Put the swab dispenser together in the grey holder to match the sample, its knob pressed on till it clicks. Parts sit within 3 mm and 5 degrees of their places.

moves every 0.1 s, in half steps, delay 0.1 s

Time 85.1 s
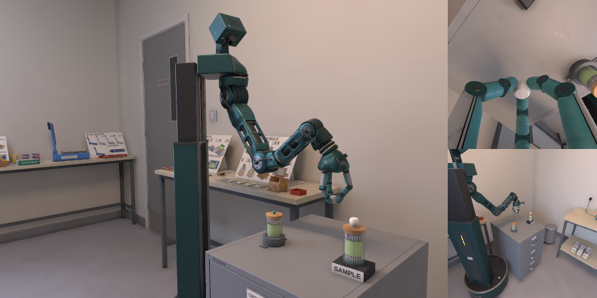C505 R588564509501600499414501552017t500483652i514508652m484509652e542539564

R394502525500518503500i475486483m525484483
R394502525502518501500
R393502523502518501500
R392504525502518501500
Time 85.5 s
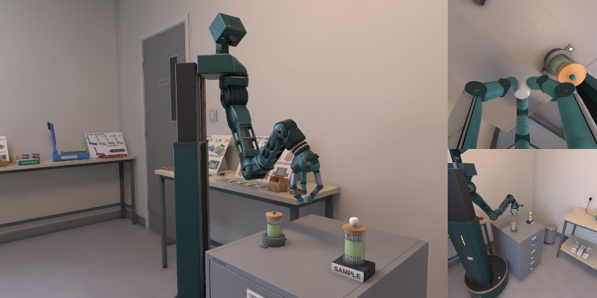C505 R566564514501600500421501562017t500483652i514508652m484509652e531547571

R394506525502516501500
R414508520502514501500
R437510513500510503500i475486483m525484483
R465508508i475486483m525484483
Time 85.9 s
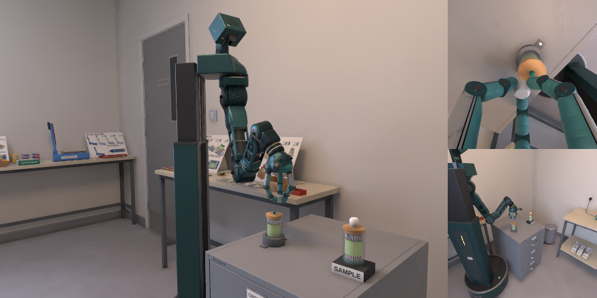C505 R547565518501600500429501570017t500483652i514508652m484509652e521551578

R487504503502502501500i475486483m525484483
Ri475486483m525484482
Ri475486483m525484482
Ri475486483m525484483
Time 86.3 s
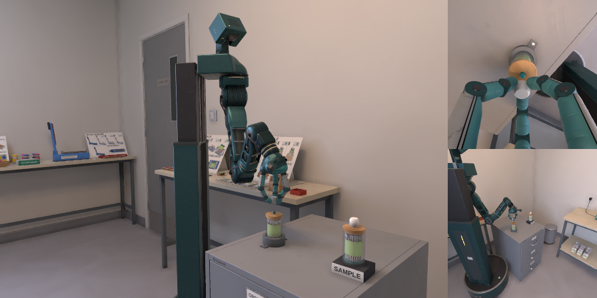C505 R544566519500600500430500571017t500483652i514508652m484509652e519552579

R500514500i475486483m525484483
R497532500i475486483m525484483
R499536502i475486483m525484483
R500524500i475486483m525484483
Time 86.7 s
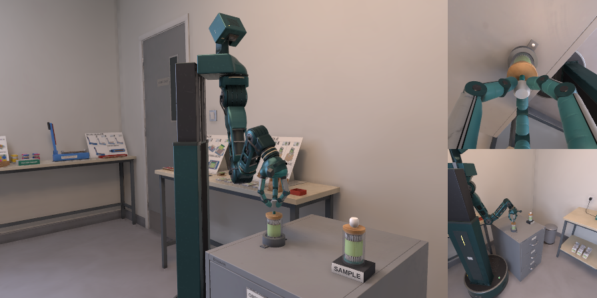C505 R543570519500600501430500571017t500483652i514508652m484509652e519552581

R500514500i475486483m525484483
R500512500i475486483m525484483
R500512500i475486483m525484483
R500512500i475486483m525484483
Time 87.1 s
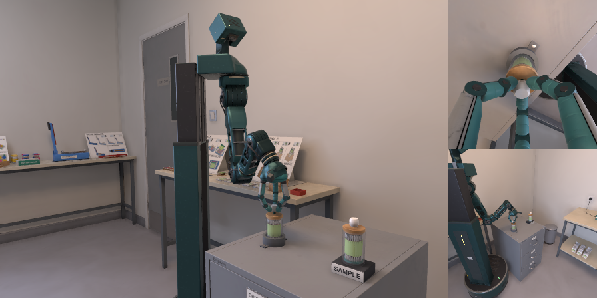C505 R543574519500600500430500571017t500483652i514508652m484509652e518553584

R500514500i475486483m525484483
R500514500i475486483m525484483
R499518502i475486483m525484483
R499522502i475486483m525484483
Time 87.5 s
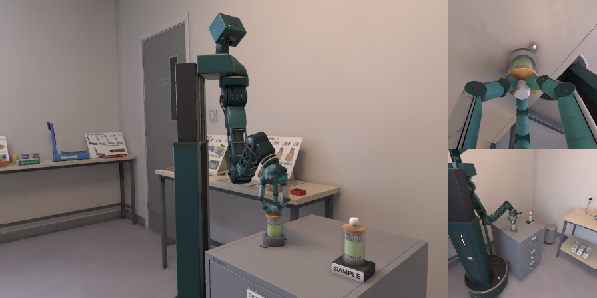C505 R543575519500600500430501571017t500483651i514508652m484509652e518553585

R499522502503500500500m525484483
hold
hold
R502510501
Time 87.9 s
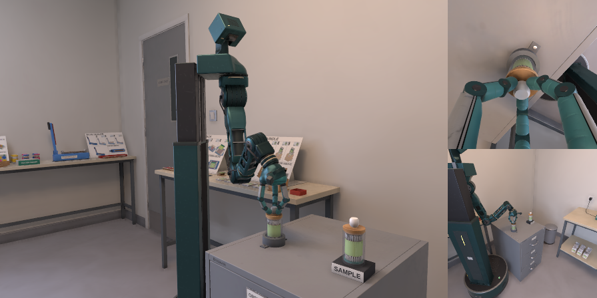C505 R543576519501600499430501571017t500483651i513508652m485509651e518554585

R502502501
R500498500
R499494502
hold
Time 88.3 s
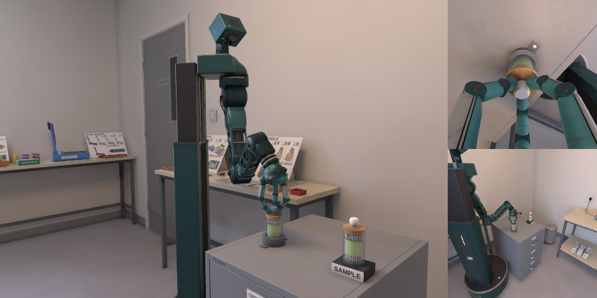C505 R543575519501600501430500571017t500483651i513508652m484509652e518554585

hold
hold
hold
R501502498
R500504500
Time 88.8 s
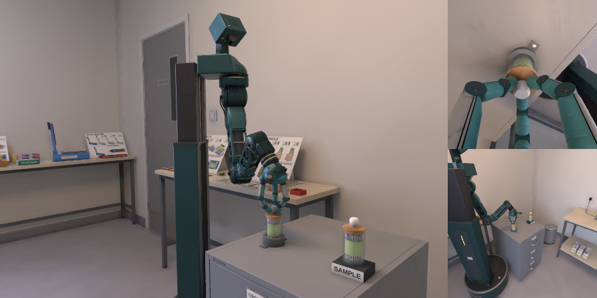C505 R543575519501600501430500571017t500483651i513508652m484509652e518553584

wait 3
Rt500510495i486492492m514492493
Rt500499500i499500500m501500500
Ri501500500m499500500
Rt500499500i501501500m499501500
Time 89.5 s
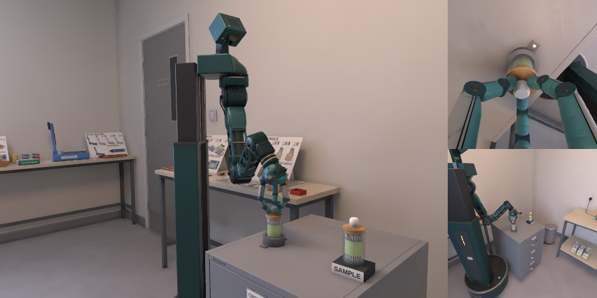C505 R543575519501600501430500571020t500481652i515508652m483510652e518553585

Rt500499499i501501499m499501499
Rt500498500i502501500m498501500
Rt500491500i509505500m493504500
hold
hold
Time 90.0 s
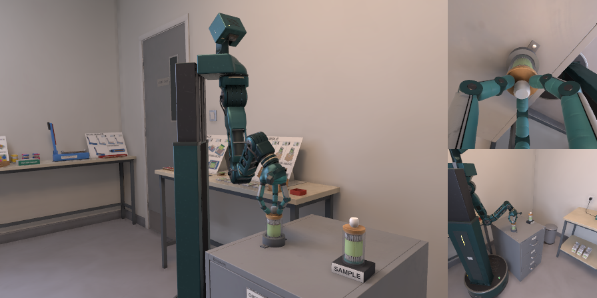C505 R543575519501600501430500571031t500475652i520511652m479512652e518553585

hold
R500490500
R500472500t500500501
R501448498
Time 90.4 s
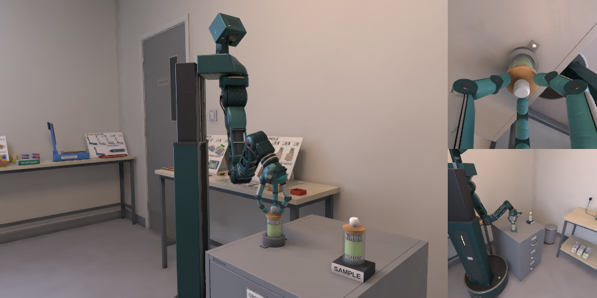C505 R543574519501600501430500571040t500471652i524514652m475514652e518553584

R502430501
R500430500
R500446500
R500468500
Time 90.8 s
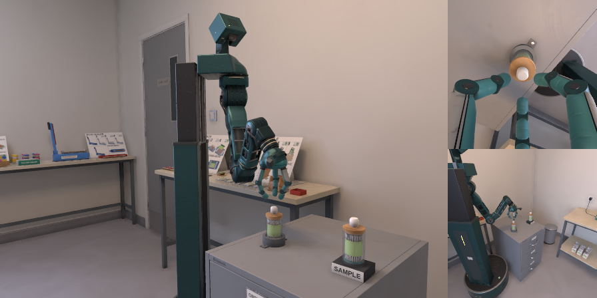C505 R543560519501600500430500571040t500472653i525514652m475514652e520551577

R500486500
hold
hold
hold
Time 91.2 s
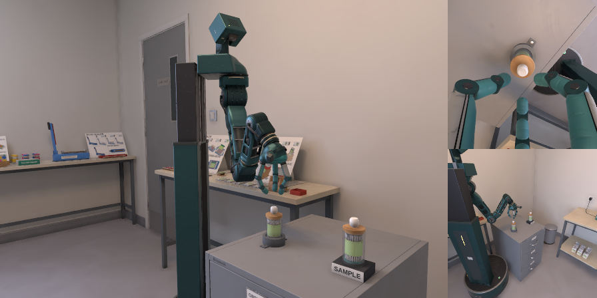C505 R543558519501600501430500571040t500472653i525514652m475514652e521549573

hold
hold
hold
hold
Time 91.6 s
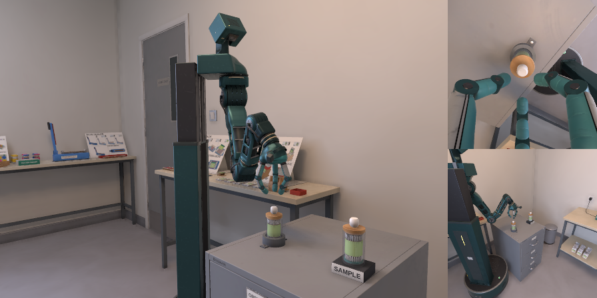C505 R543558519501600501430500571040t500472653i525514652m475514652e521549573

hold
hold
hold
hold
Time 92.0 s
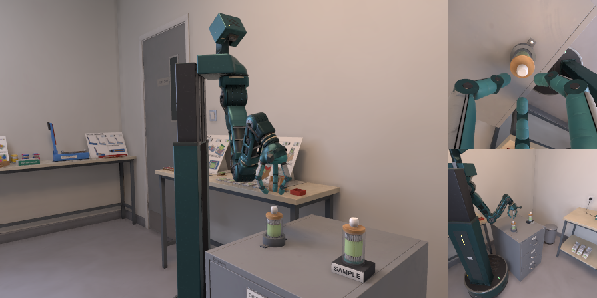C505 R543558519501600501430500571040t500472653i525514652m475514652e521549573

done
